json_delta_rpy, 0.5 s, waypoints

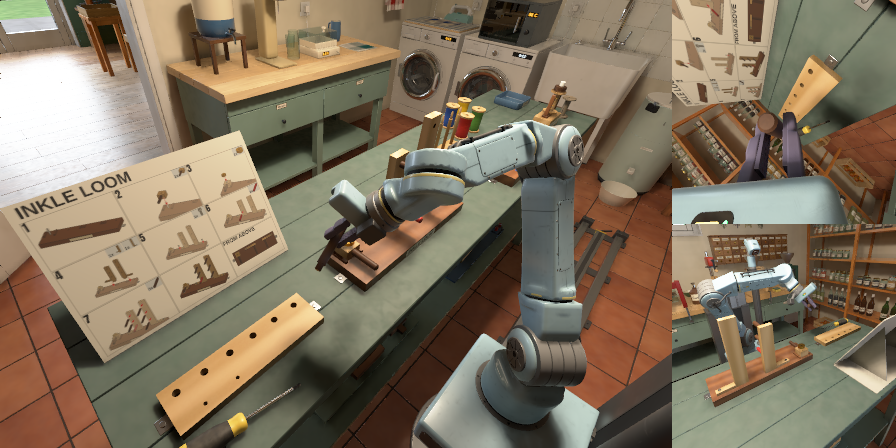R 423 249 199, 54 39 -74, -59 -45 -67, 14. Camera 140 576 601, 51 -57 -65, -72 -70 5

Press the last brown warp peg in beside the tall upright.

{"arm": {"position": {"x": -20.9, "y": -133.6, "z": 22.3}, "rotation": {"roll": 8.9, "pitch": 14.5, "yaw": -26.0}, "grip": 0.00}}
